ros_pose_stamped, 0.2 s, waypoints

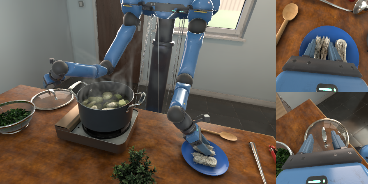R 516 -568 129, -34 -66 -67, -89 45 0, 60. L 636 332 28, 0 74 -67, 100 -1 0, 42. Camera 1224 124 594, -85 -19 -49, -25 97 6
right_pose: {position: {x: 0.5157, y: -0.5681, z: 0.1295}, orientation: {x: 0.477, y: -0.778, z: 0.214, w: 0.348}}
right_gripper: {position: 0.0600}
left_pose: {position: {x: 0.6361, y: 0.3318, z: 0.0280}, orientation: {x: -0.649, y: -0.644, z: -0.287, w: 0.286}}
left_gripper: {position: 0.0420}

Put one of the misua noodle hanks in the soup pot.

right_pose: {position: {x: 0.5159, y: -0.5681, z: 0.1293}, orientation: {x: 0.477, y: -0.778, z: 0.213, w: 0.348}}
left_pose: {position: {x: 0.6378, y: 0.3267, z: 0.0635}, orientation: {x: -0.688, y: -0.605, z: -0.298, w: 0.270}}
left_gripper: {position: 0.0363}
